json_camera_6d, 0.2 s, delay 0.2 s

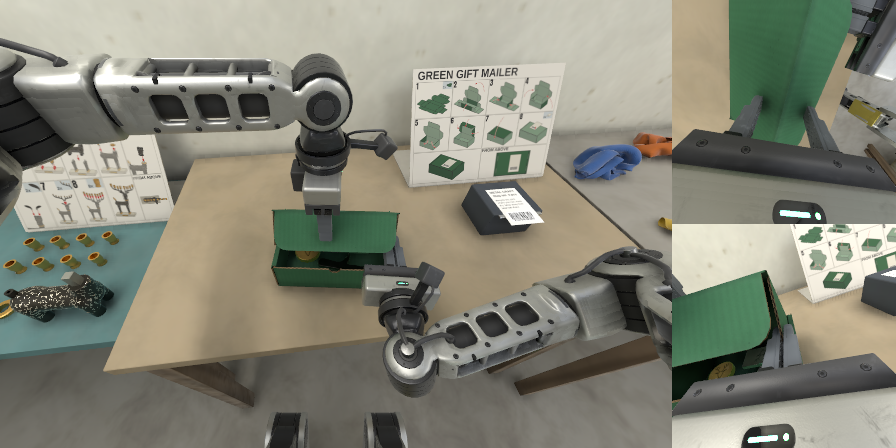R 104 36 471, 6 -66 75, 100 6 -2, 2. L -16 -9 433, 1 62 78, -3 78 -62, 58. Base. Head 0 49. Camera 486, 0 -66 -75
{"right": {"position": [0.104, 0.036, 0.471], "rotation": [0.036, -0.748, -0.663, 0.998, 0.064, -0.018], "gripper": 0.002}, "left": {"position": [-0.016, -0.009, 0.433], "rotation": [0.999, 0.022, -0.024, -0.032, 0.782, -0.622], "gripper": 0.058}, "base": [0.000, 0.000, 0.000], "head": [0.000, 0.851]}

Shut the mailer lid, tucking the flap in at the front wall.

{"right": {"position": [0.104, 0.037, 0.471], "rotation": [0.037, -0.754, -0.656, 0.998, 0.066, -0.019], "gripper": 0.018}, "left": {"position": [-0.016, -0.009, 0.433], "rotation": [0.999, 0.025, -0.021, -0.032, 0.781, -0.623], "gripper": 0.058}, "base": [0.000, 0.000, 0.000], "head": [-0.001, 0.850]}
